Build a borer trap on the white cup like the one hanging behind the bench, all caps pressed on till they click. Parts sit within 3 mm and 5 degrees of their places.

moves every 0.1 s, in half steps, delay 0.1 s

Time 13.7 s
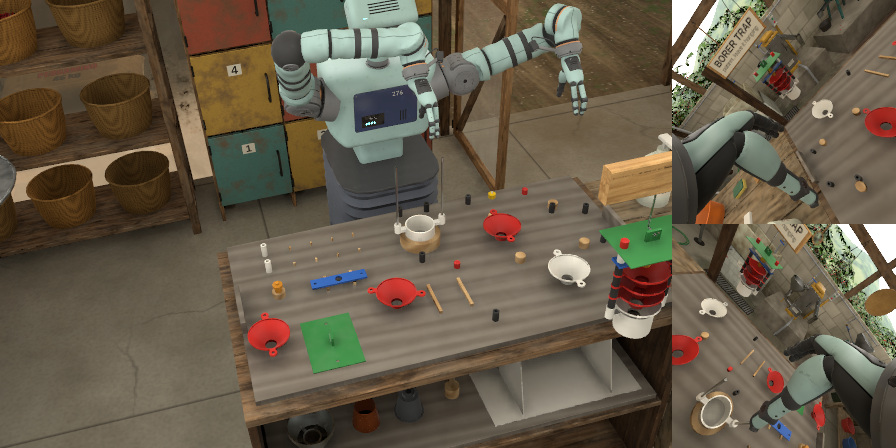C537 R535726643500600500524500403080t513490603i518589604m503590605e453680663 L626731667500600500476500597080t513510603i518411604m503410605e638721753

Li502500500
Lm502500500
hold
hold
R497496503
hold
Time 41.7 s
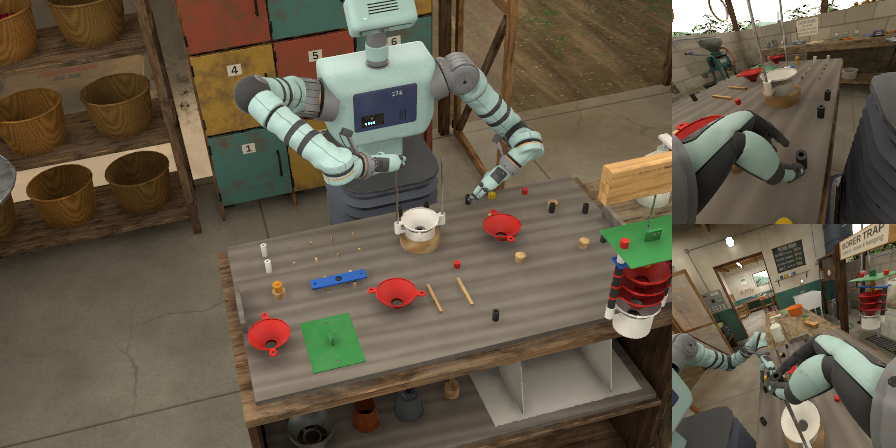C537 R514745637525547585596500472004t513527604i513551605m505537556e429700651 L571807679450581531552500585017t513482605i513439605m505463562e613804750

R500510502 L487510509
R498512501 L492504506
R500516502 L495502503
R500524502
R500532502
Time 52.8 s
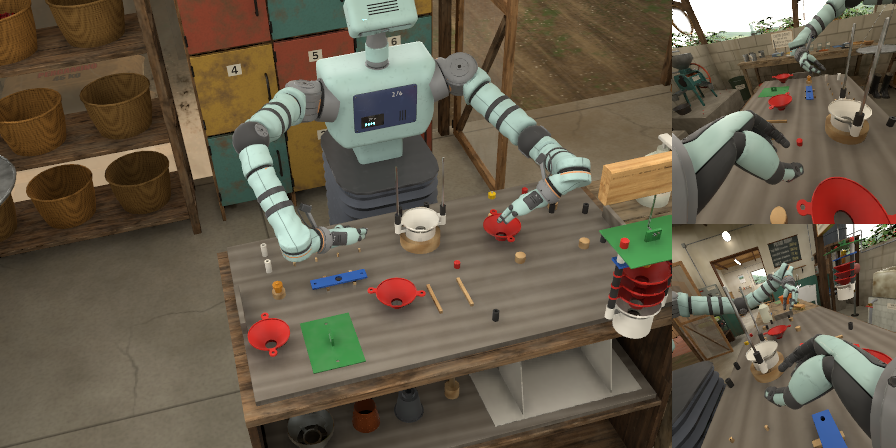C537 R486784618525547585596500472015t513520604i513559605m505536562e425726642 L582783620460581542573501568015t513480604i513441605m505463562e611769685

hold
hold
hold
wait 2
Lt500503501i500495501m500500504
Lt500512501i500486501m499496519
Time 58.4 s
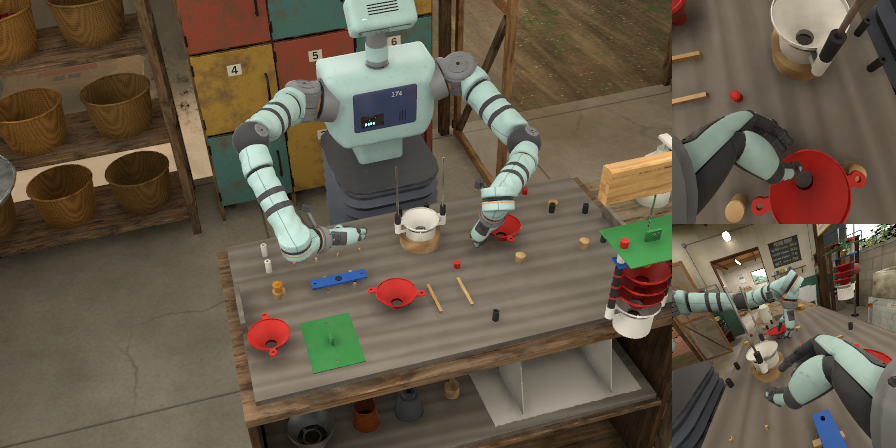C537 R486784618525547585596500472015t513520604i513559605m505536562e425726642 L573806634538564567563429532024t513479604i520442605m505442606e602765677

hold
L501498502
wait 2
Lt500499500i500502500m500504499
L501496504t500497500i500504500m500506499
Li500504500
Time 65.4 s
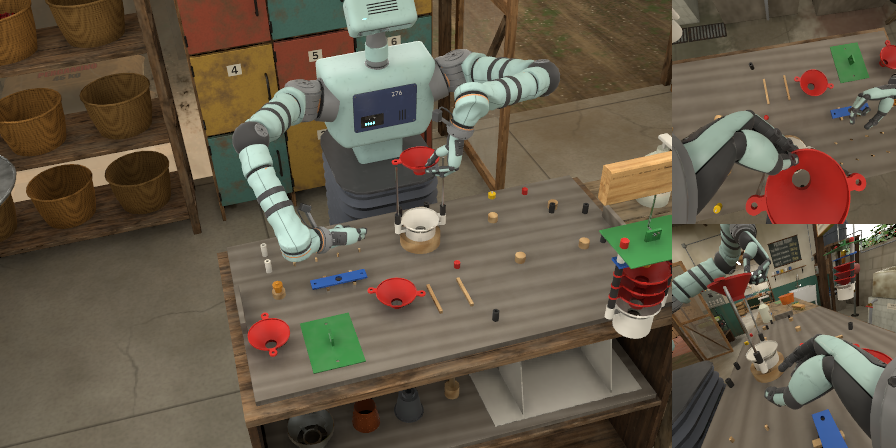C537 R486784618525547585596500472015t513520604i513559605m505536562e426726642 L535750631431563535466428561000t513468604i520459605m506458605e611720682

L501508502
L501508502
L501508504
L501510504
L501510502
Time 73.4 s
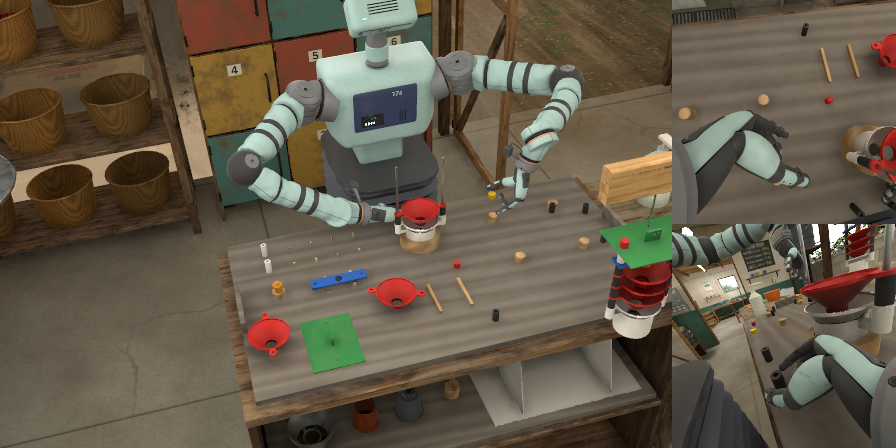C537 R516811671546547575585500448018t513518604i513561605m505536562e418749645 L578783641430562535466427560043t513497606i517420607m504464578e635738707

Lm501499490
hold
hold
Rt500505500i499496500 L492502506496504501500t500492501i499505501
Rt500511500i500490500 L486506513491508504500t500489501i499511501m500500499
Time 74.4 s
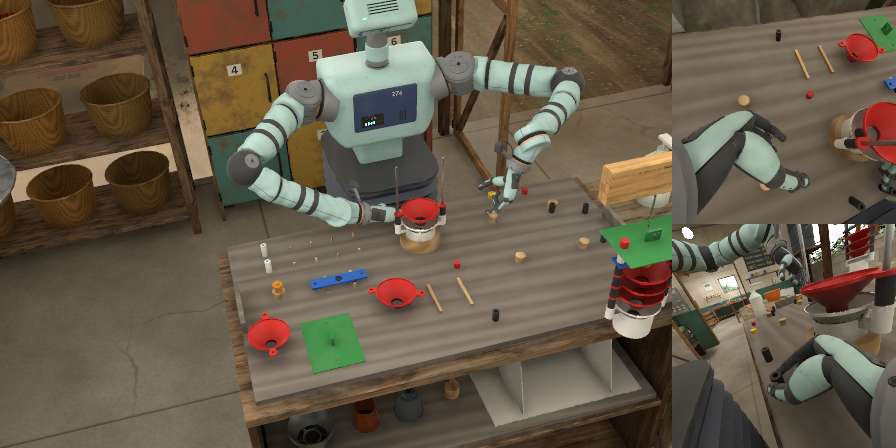C537 R516811671546547575585500448005t513526604i513552605m505536562e418749645 L572788647430562536482436575032t513491605i513431605m505463562e637742712

Rm500500497 L466518531476522513500i500503500m500500499
Rt500505499m500500497 L466520531479522511500t500502500i500502500m499500500e503540519
Ri500496499 L466520531478524513500t500498500i500503500m500500501
Rm500500498 L468520531476524513500t500496500m500500501
L468520531476522513500
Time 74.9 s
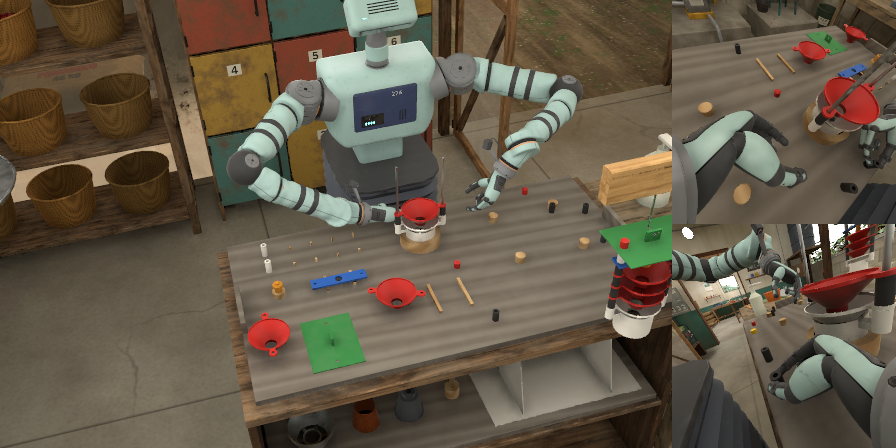C537 R516811671546547575585500448004t513527604i513551605m505536557e418749645 L563794655432562538507454588023t513487605i513438605m505464562e638751718

R495496495 L466520529478522513500i500502500
R489494485 L466522529479524511500t500495499i500506499m500500498
R479492468 L468524529477524511500t500498500i500502500m500500499
R468486461 L468524529476522513500i500499500
R461460484 L470526528476522513500t500501500m500500501
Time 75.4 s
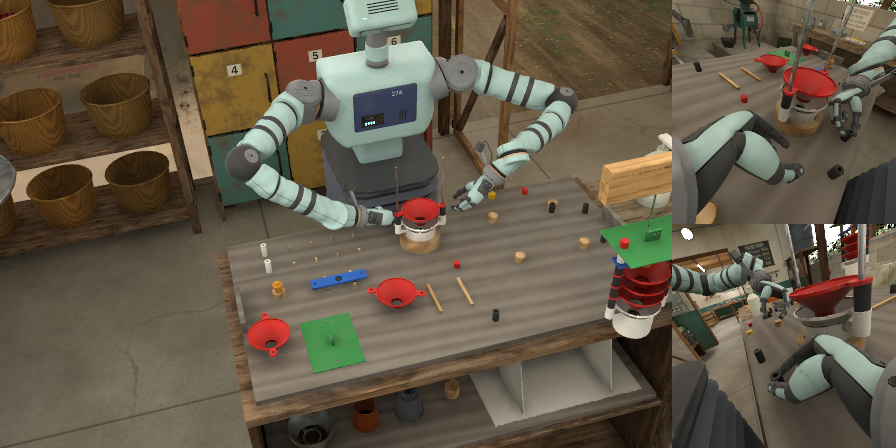C537 R513810666546547575585500448004t513527604i513551605m505537556e418745644 L554801662433563539531476592016t513481604i513441605m505464561e638762723

R458432510500498500500 L473528526477522511500
R469412519500490500500 L473524524481520510500
R484400517500482500500 L478520521484518508500
R496396509502478500500 L486516515488514507500
R501394504502476500500 L492510508493508504500
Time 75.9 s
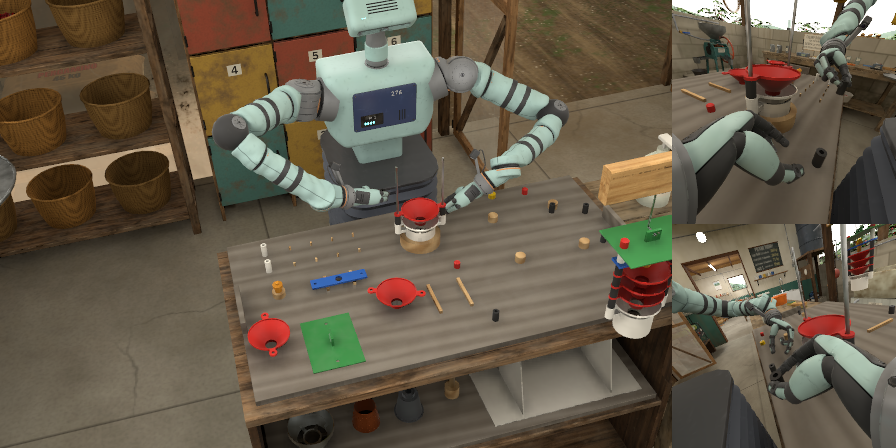C537 R505789667540547579589500455004t513527604i513551605m505537556e412725649 L547808669434564540550497587018t513482604i513439605m505464562e634775728

R504394501500476500500 L495504505496504501500
R502394500500474500500e525426523
R501394502502474499500e521434524 L499496504500500500500
R503394503502476499500 L500496502
R503394503500476500500
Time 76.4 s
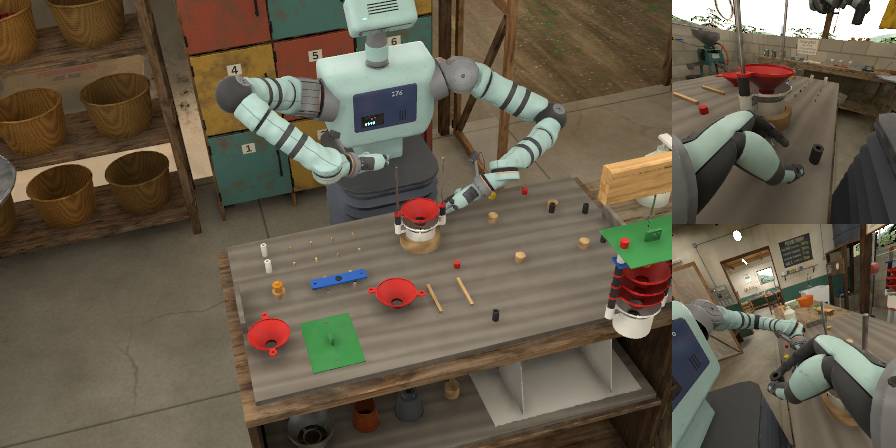C537 R505760667521547586597500476004t513527604i513551605m505537556e417702656 L546809669435564540552500585018t513482604i513439605m505464562e633777728

R502396499500474500500
R509404482502472499500
R516418461502470499500
R525452434502470499500
R532486413502472499500
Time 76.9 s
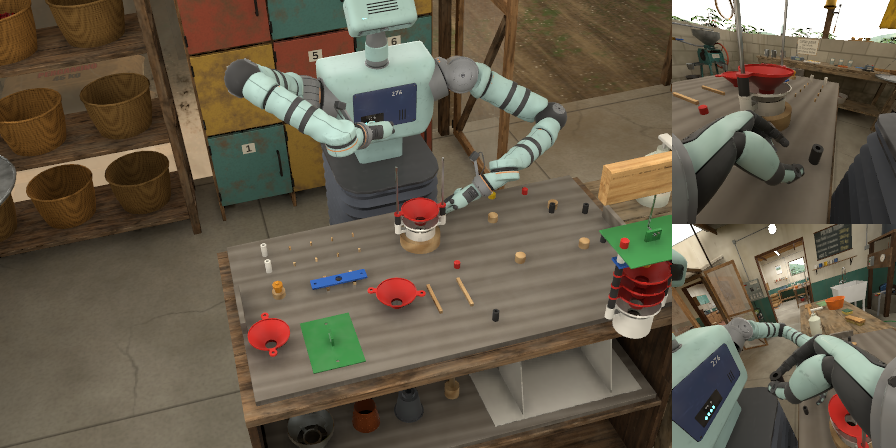C537 R507736661498547588600500502004t513527604i513551605m505537556e424693658 L546809669435564540552500585018t513482604i513439605m505464562e633777728

R534504405500474498500e601544441
R533512409500476498500e601554449
R524528436500484498500
R513540466500490498500
R503534488
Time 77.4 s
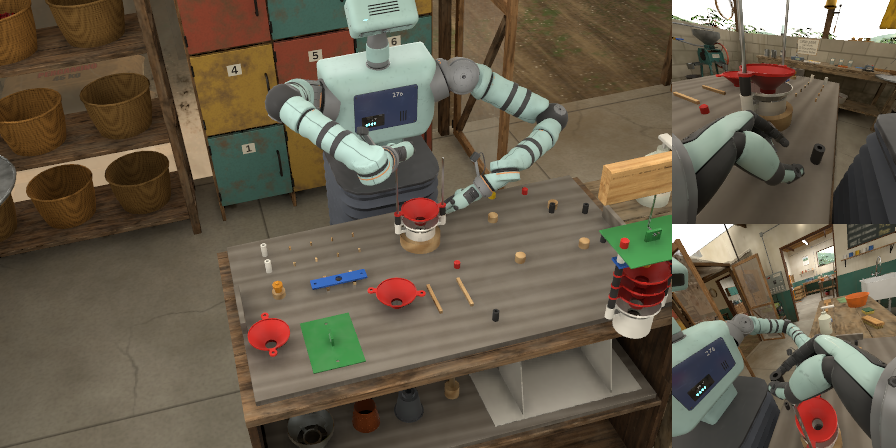C537 R514740638480547586597500522004t513527604i513551605m505537556e448704645 L547809669435564540552500585018t513482604i513439605m505464562e633778728

R498524500
R497512503500500500500
hold
hold
hold
R498498500 L490498506
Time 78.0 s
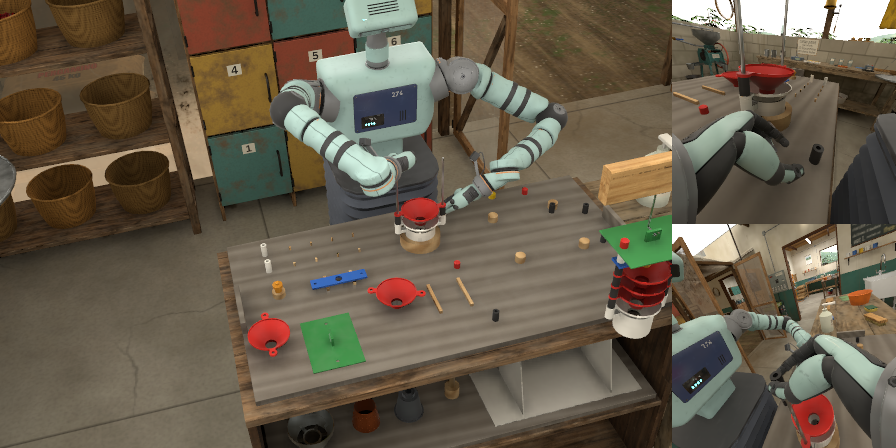C537 R514745637479547586597500524004t513527604i513551605m505537556e451708643 L547809669435564540552500585018t513482604i513439605m505464562e633778728

R498498500 L480500514
R498500501 L473500518
R498502501 L469502519
R498506501 L469502519
R500508502 L475500517
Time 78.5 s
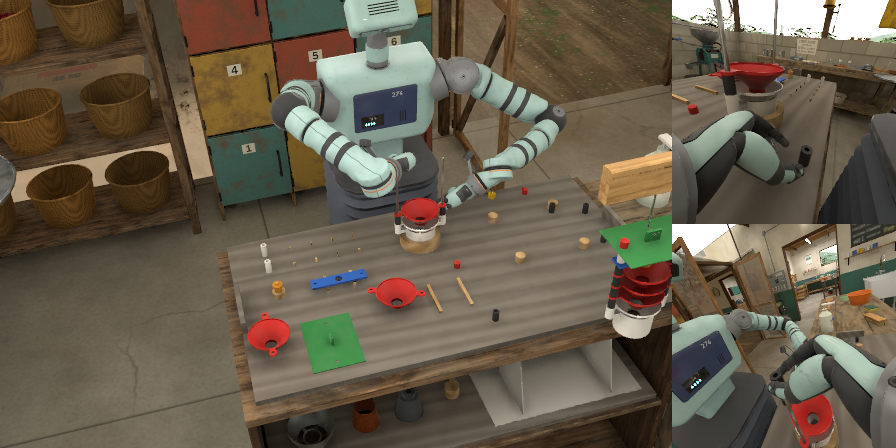C537 R514745637479547586597500524004t513527604i513551605m505537556e451709642 L541810672435564540552500585018t513482604i513439605m505464562e632779728

R499510504 L483500512
R497512503 L487500509
R498518501 L492498506
R498524501
R497534503
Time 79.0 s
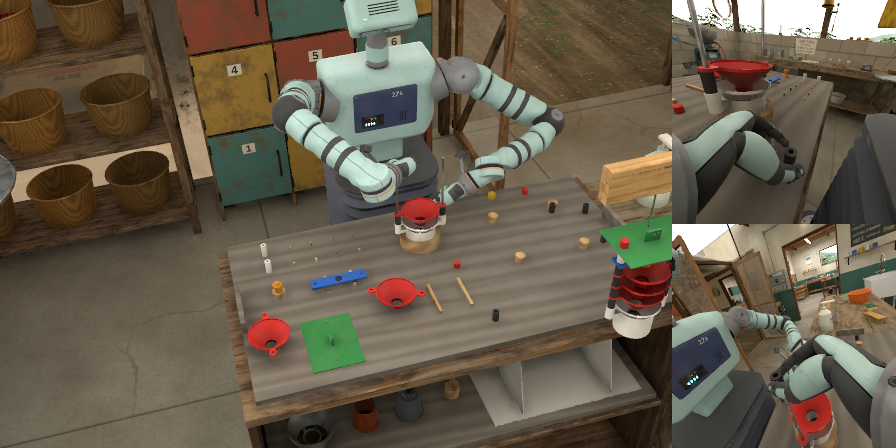C537 R514749637479547586597500524004t513527604i513551605m505537556e452711642 L537811675435564540552500585018t513482604i513439605m505464562e632781728

R499544504
R500560502
R498574501
R498582501
R500582502
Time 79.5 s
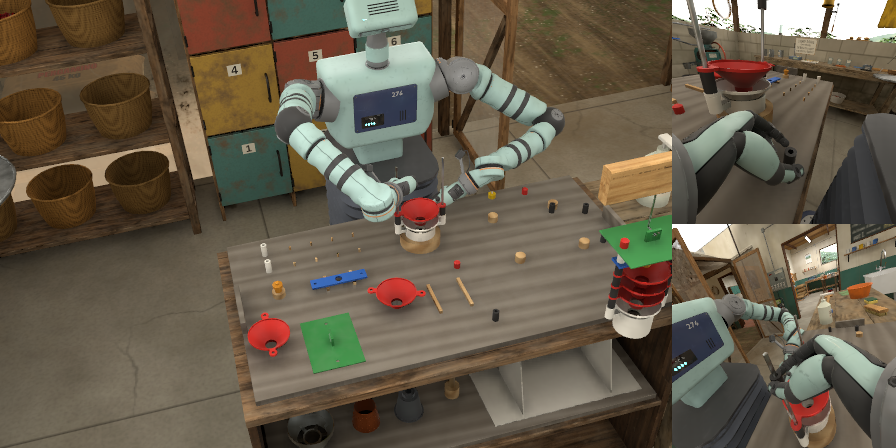C537 R514764637479546586597500524004t513527604i513551605m505537556e453718639 L537811675435564540552500585018t513482604i513439605m505464562e632781728

R498568501
R497552503
R499532504
R499518504
R498506501
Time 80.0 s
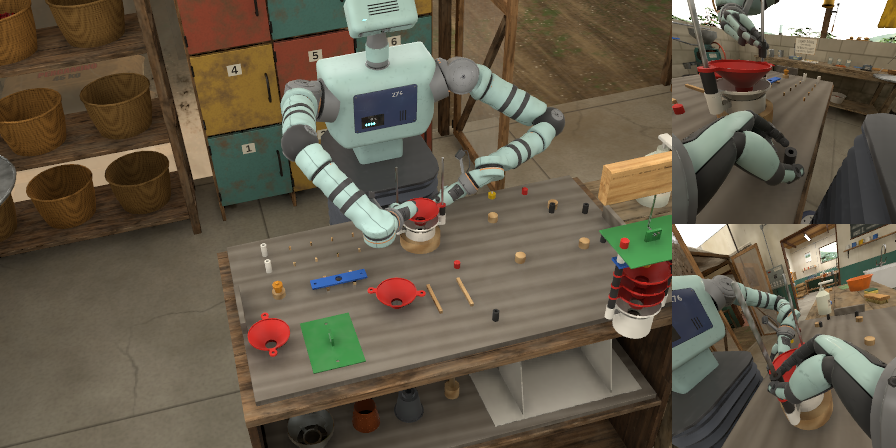C537 R514782637479546586597500524004t513527604i513551605m505537556e456728637 L537811675435564540552500585018t513482604i513439605m505464562e632781728

R498500501
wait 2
Rt500504499 Lt500497500i500502500
Rt500501500i500499500 L496498501t500491500i500508500
Rt500499500i500501500 Lt500488500i500511500
R498496501t500499500i500501500 Lt500498500i500504500
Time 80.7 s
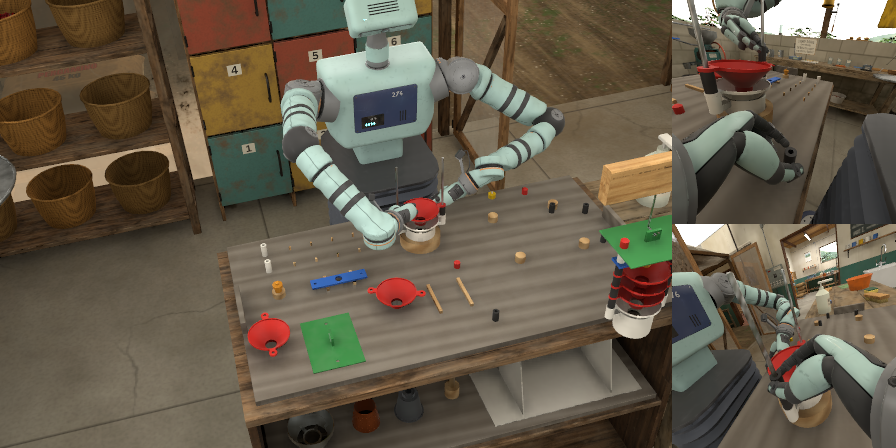C537 R514783637479547586597500524004t513527604i513551605m505537556e456729637 L537811675435564540552500585014t513479604i513441605m505464562e631781727

R498496500t500498500i500502500 L500496502t501495499i501505499m500500498
R500494498t500497500i500503500 Lt500499500i500502500m500499500
R502492492t500495500i500506500m500500501 Lt500494499i500506499m500500499
R501490486t500495500m500499503 Lm500500497
R501484471 Lt500494498i501506498m500500497
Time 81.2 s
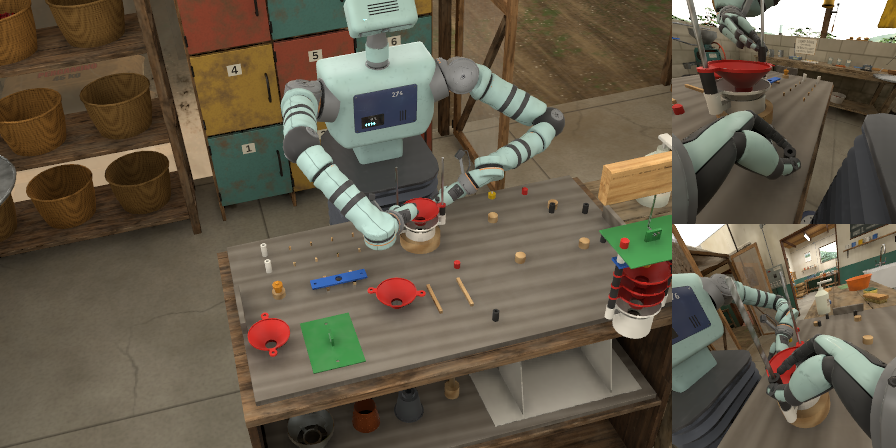C537 R515782635479547586597500524010t512523604i513555605m505537557e457730637 L537811675435564540552500585005t513473605i513448605m505463562e631781727

R494480457m500499503 Lm500500497
R463488460m500501503 Lm500500497
R428496466 L498498500
R409502469 L505496497
R408506473m500500501 L515494491
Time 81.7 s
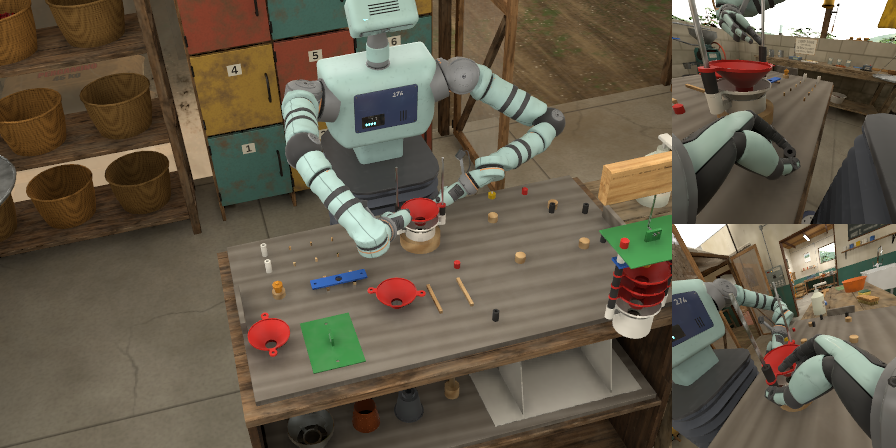C537 R508780625479547586597500523015t512520604i513559605m505536561e456734636 L537811675434564540552500585004t513473604i513449605m505463557e631781727

R419510478 L531490481
R434512484 L544482472
R453510488 L536448472500496500500
R470508495 L520412476500492500500
R485504501 L506396483498490500500
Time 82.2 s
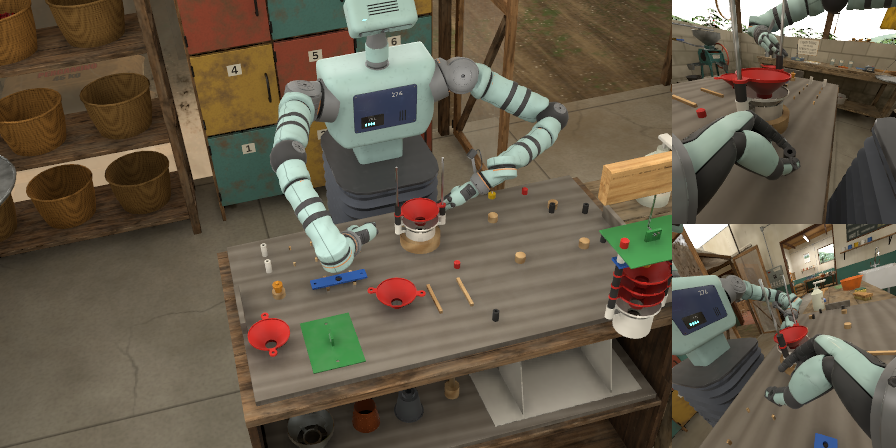C537 R488783618480547586597500523015t512520604i513559605m505536562e447738636 L545805669434564539551500586004t513473604i513449605m505463556e634775727

L498390485500490500500
L496388484500490500500
R499496504 L498390485500490502500
L498390485500490502500
L498390485500490500500
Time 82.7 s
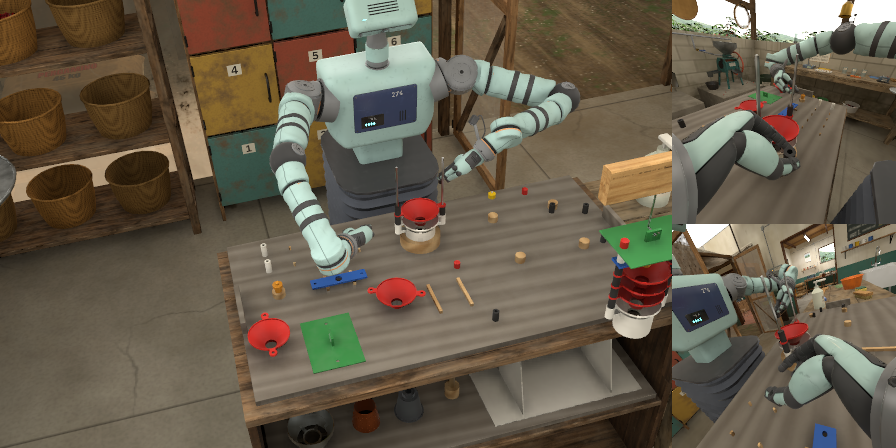C537 R486784618479547586597500524015t512520604i513559605m505536562e447739636 L546776663431565532542500591004t513473604i513449605m505463556e639757722

L497390487500490500500
L496392483500490502500
L495400470500488502500
L496414456500488502500
L495456445500492500500
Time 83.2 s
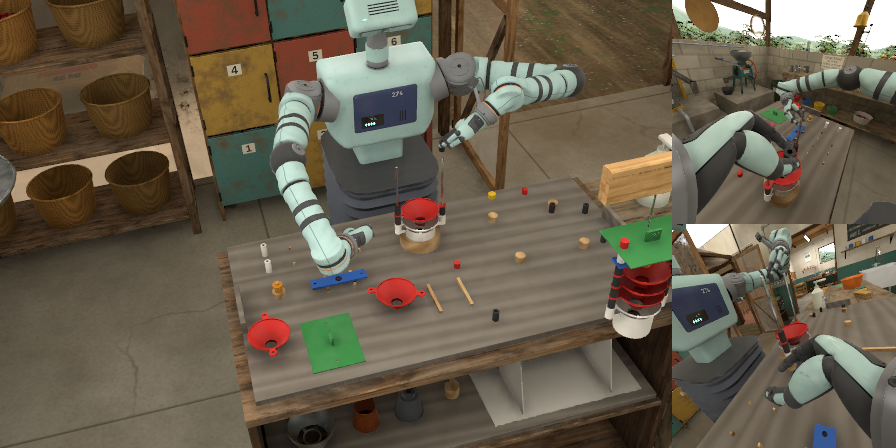C537 R486784618479547586597500524015t512520604i513559605m505536562e447739636 L546749658428565526534500594004t513473604i513449605m505463556e638740715

L493496445500496500500
L495514462
L498516483
L499510498498498500500
hold
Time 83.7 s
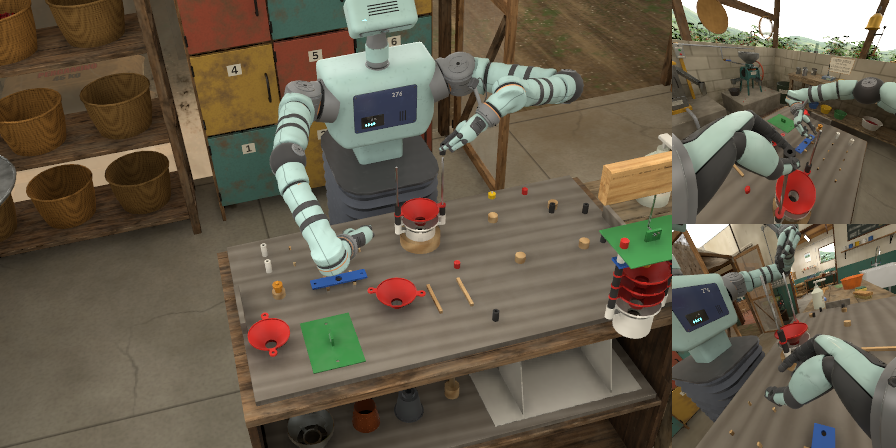C537 R486784617479547586597500524015t512520604i513559605m505536562e447739636 L545744645427564523529500596004t513473604i513449605m505463556e634740706

hold
hold
hold
hold
R499498506
